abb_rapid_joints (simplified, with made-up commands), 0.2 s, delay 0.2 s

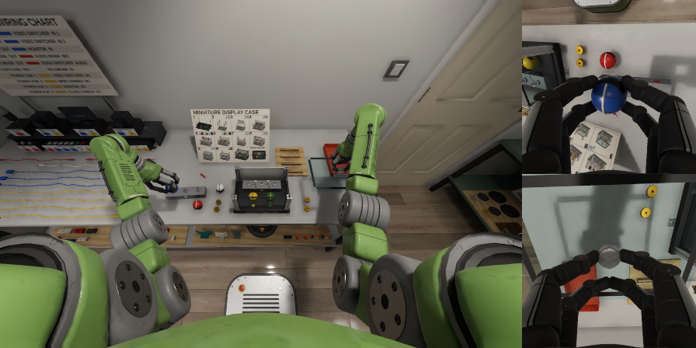R joints 17 12 63 35 56 -143 -51, 568 -346 222, 0 0 -100, 0 100 0, 20, tips 18 -17 145, 18 19 146, -18 5 141, -18 -4 141. L joints 34 4 65 36 132 155 -4, 485 382 188, 0 -35 -94, 0 94 -35, 26, tips 19 22 146, 18 -21 146, -18 -21 146, -18 23 146. Torso joints 788. Base. Head 0 55. Camera 107 -1 824, 57 0 -82, 0 -100 0
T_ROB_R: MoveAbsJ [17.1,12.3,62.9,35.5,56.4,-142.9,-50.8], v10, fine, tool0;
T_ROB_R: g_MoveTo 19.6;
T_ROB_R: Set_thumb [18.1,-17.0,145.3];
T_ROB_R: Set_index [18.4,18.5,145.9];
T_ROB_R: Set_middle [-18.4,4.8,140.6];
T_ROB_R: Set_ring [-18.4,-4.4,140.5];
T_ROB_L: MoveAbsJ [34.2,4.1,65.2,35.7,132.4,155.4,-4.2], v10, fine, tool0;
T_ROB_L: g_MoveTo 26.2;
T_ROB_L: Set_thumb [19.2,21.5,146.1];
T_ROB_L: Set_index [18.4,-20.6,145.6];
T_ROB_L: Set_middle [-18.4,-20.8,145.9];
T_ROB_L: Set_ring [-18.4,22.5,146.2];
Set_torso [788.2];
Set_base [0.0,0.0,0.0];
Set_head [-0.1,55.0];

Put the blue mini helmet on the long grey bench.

T_ROB_R: MoveAbsJ [17.1,12.4,62.3,36.1,56.9,-143.4,-50.4], v20, fine, tool0;
T_ROB_R: g_MoveTo 4.9;
T_ROB_R: Set_thumb [18.1,17.5,124.3];
T_ROB_R: Set_index [19.4,-31.4,108.9];
T_ROB_R: Set_middle [-18.4,-27.7,116.5];
T_ROB_R: Set_ring [-18.4,28.2,116.4];
T_ROB_L: MoveAbsJ [42.6,18.9,40.1,31.3,147.9,130.3,2.0], v600, fine, tool0;
T_ROB_L: g_MoveTo 11.4;
T_ROB_L: Set_thumb [18.2,9.5,141.1];
T_ROB_L: Set_index [18.9,-5.2,140.2];
T_ROB_L: Set_middle [-17.4,-3.8,139.9];
T_ROB_L: Set_ring [-17.4,3.5,139.2];
Set_torso [789.5];
Set_head [-0.2,55.0];
